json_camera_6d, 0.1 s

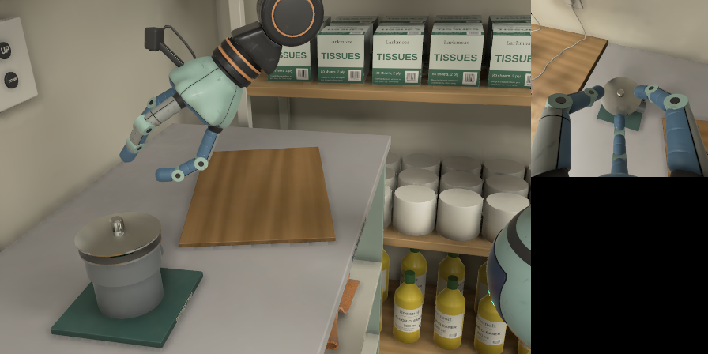R -153 -29 719, -72 66 21, 31 3 95, 50, tips 0 -33 147, 28 16 147, -29 16 146. Base. Camera 493, -6 -91 -42
{"arm": {"position": [-0.153, -0.029, 0.719], "rotation": [-0.623, -0.749, 0.224, 0.305, 0.031, 0.952], "gripper": 0.050, "thumb": [0.000, -0.033, 0.147], "index": [0.028, 0.016, 0.147], "middle": [-0.029, 0.016, 0.146]}, "base": [0.000, 0.000, 0.000]}

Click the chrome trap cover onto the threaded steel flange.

{"done": true}
